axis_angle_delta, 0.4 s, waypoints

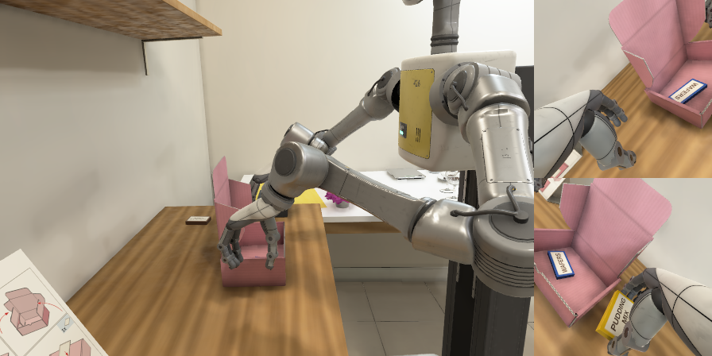R 521 -119 112, 1 1 -100, 98 22 1, 79, tips 11 2 134, 25 96 136, 7 97 135, -11 97 131. L 558 297 135, -1 1 -100, -94 35 1, 54, tips 13 -16 134, 25 -86 136, 6 -86 136, -11 -86 131. Base. Camera 526 1009 489, -1 -97 -25, -100 2 -5

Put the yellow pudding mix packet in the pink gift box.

right position: -3.6 7.8 1.1; rotation: -0.03 0.10 -0.99 6.3; gripper: 6.4; thumb: -0.1 1.2 0.1; index: 0.0 -0.6 0.1; middle: 0.0 -0.3 0.0; ring: 0.0 -0.1 0.0
left position: 0.0 0.0 0.0; thumb: 0.0 0.0 0.0; index: 0.0 0.0 0.0; ring: 0.0 0.0 0.0
base: 0.0 0.0 0.0
